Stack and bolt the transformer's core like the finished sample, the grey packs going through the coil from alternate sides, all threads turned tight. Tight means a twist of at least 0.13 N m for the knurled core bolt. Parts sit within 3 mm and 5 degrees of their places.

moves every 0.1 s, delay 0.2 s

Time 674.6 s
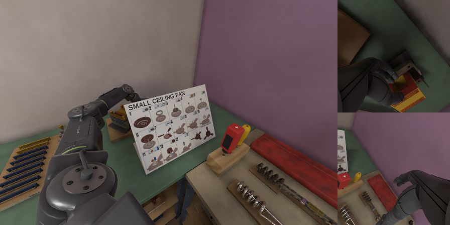C536 R572510281500600500566500575080t513489603i520589604m505590605r492534556l482532551e574488194 L468603425591517539516401507028t513481604i520440605m505441605r492466556l482467550e423567335 E541535

L515500504
L514500504
L513501504
L513501504
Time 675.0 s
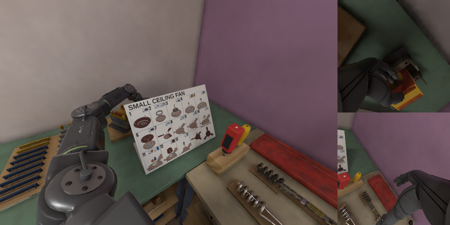C536 R572510281500600500566500575080t513489603i520589604m505590605r492534556l482532551e574488194 L472603426591517539516402507028t513481604i520440605m505441605r492466556l482467550e425567336 E541535

L512501504
L512500504
L512500504
L512500503
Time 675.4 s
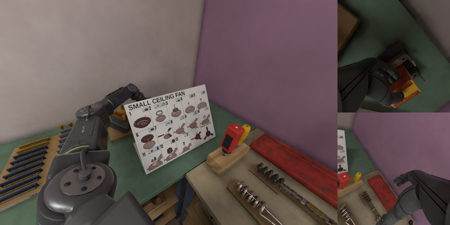C536 R572510281500600500566500575080t513489603i520589604m505590605r492534556l482532551e574488194 L476603427591517539516401507028t513481604i520440605m505441605r492466556l482467550e428568337 E541535

L511501503
L509501502
L505501502
hold
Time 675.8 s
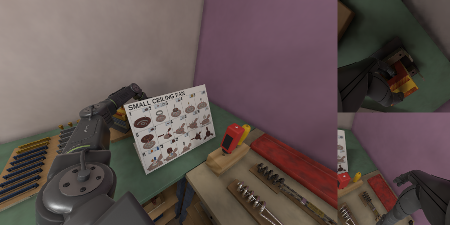C536 R572510281500600500566500575080t513489603i520589604m505590605r492534556l482532551e574488194 L479603428591517539516401507028t513481604i520440605m505441605r492466556l482467550e431568338 E541535

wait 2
Lt500495500i500505500m500505500
hold
Li500505500m500505500
Lt500496500i500506500m500505500
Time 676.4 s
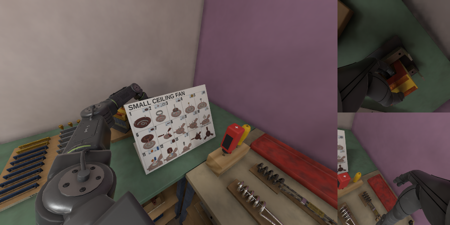C536 R572510281500600500566500575080t513489603i520589604m505590605r492534556l482532551e574488194 L480603428591517539516401507028t513481604i520440605m505441605r492466556l482467550e431568338 E541535

Li500505500m500505500
Lt500501500i500506500m500505500
Lt500502500i500506500m500506500
Lt500495499i500503499m500503499
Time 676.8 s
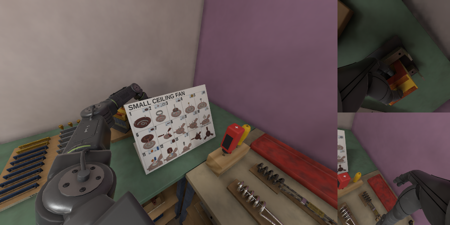C536 R572510281500600500566500575080t513489603i520589604m505590605r492534556l482532551e574488194 L480603428591517539516401507015t513476604i520449606m505449605r492466556l482467550e431568339 E541535

Lt501483496i499507497m499507496r500500498l500500498
Lt503473490i498512494m499511493l501500498
L502498500t503471487i497514493m499514492r500500497
L502496500i497516493m499515492l501499498
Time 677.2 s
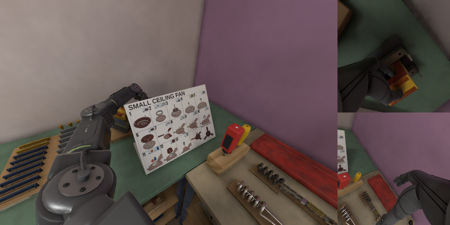C536 R572510281500600500566500575080t513489603i520589604m505590605r492534556l482532551e574488194 L480603428591517539516402507013t513477604i520451606m506451606r492466556l482467550e431568338 E541535

L501494501t503472488r500500498
L501491501t503473488r500500498l500500498e496491499
L501489501i494517493r500500498l500500498e496491499
L501486500e495492499
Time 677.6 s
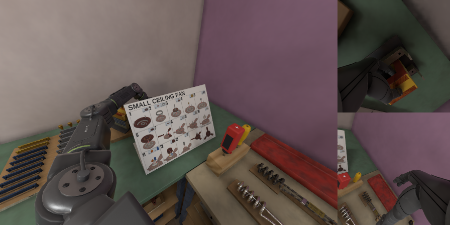C536 R572510281500600500566500575080t513489603i520589604m505590605r492534556l482532551e574488193 L480603427591518538516402507010t513473604i523451605m505450606r492466553l483466547e431568338 E541535

L502485500t503475488i493517493r500500498l500500498
L502483500
L502482500r500500498l500499498
L502482500
